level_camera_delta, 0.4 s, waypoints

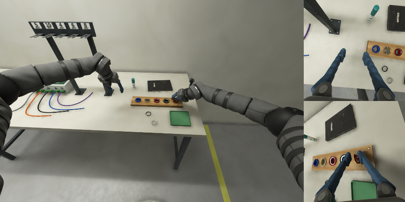R 171 578 642, -29 75 60, 94 35 2, 21. L -235 487 619, 3 93 38, 100 0 -7, 60. Camera 1431, 0 69 73, 100 0 0

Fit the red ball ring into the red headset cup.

R500500500500500500482 L500500500
